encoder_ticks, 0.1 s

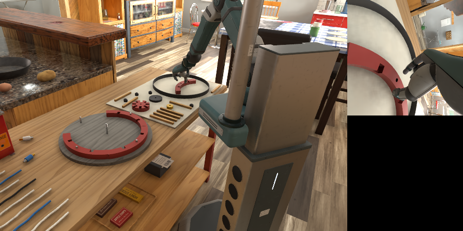R joints -5 41 110 -16 -42, 656 44 50, 29 -38 -88, 79 61 0, 28, tips 15 17 124, 15 76 125, 6 44 74. Torso joints 635. Base. Camera -662 643 617, 80 -34 -49, -37 -93 5
1988,2513,3296,1869,1570,28,15,17,124,15,76,125,6,44,74,635,0,0,2048

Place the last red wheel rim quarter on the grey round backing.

1987,2532,3294,1851,1571,28,15,17,124,15,76,125,6,44,75,635,0,0,2048
